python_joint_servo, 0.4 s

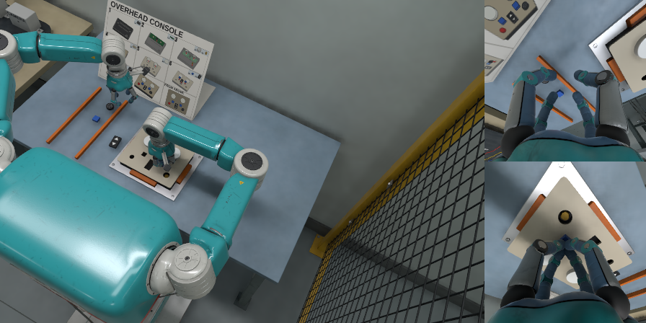R joints 84 19 -73 99 83 -90 5, 362 20 62, 0 0 -100, 1 100 0, 3, tips 0 -8 122, 8 0 122, 0 8 121, -8 0 122. L joints 86 61 -80 98 -83 84 -33, 484 256 108, -1 1 -100, 6 -100 -1, 40, tips 0 27 123, 26 0 123, 0 -27 123, -26 0 123. Torso joints 442. Base. Camera -126 -381 1166, 49 14 -86, 45 -88 12
right.servo_j([1.458, 0.337, -1.274, 1.722, 1.450, -1.578, 0.089])
right.gripper.move(0.003)
right.move_thumb(0.000, -0.008, 0.122)
right.move_index(0.008, 0.000, 0.122)
right.move_middle(0.000, 0.008, 0.121)
right.move_ring(-0.008, 0.000, 0.122)
left.servo_j([1.497, 1.061, -1.397, 1.702, -1.449, 1.458, -0.572])
left.gripper.move(0.040)
left.move_thumb(0.000, 0.027, 0.123)
left.move_index(0.026, 0.000, 0.123)
left.move_middle(0.000, -0.027, 0.123)
left.move_ring(-0.026, 0.000, 0.123)
torso.move(0.442)
base.move(0.000, 0.000, 0.000)

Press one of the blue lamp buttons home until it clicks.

right.servo_j([1.446, 0.328, -1.287, 1.712, 1.435, -1.567, 0.086])
right.gripper.move(0.000)
right.move_thumb(0.000, -0.007, 0.122)
right.move_index(0.006, 0.000, 0.121)
right.move_middle(0.000, 0.005, 0.121)
right.move_ring(-0.006, 0.000, 0.120)
